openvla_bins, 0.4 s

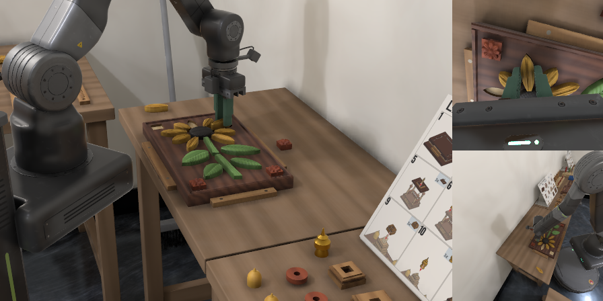R -6 -77 1602, 0 90 44, 62 34 -71, 21. Camera 679, 0 -90 -44

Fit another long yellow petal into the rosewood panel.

128 135 131 128 128 128 34
